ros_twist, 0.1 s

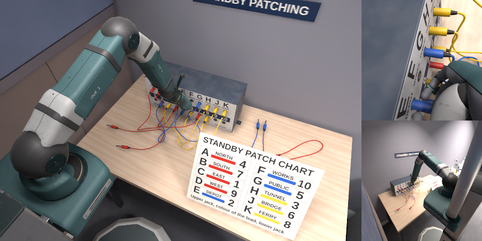R 686 -52 136, 66 47 -58, -7 -73 -68, 15, tips 16 25 106, 17 65 109, 7 45 65. Base. Camera -70 -433 963, 58 30 -76, 42 -91 -5

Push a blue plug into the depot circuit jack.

twist: {linear: {x: -0.093, y: -0.049, z: 0.072}, angular: {x: -0.01, y: -0.01, z: -0.07}}
gripper: {position: 0.016}
thumb: {thumb_x: -0.001, thumb_y: 0.011, thumb_z: 0.000}
index: {index_x: 0.003, index_y: -0.020, index_z: -0.002}
middle: {middle_x: 0.000, middle_y: -0.001, middle_z: 0.020}
cmd_vel: {linear: {x: 0.000, y: 0.000}, angular: {z: 0.00}}
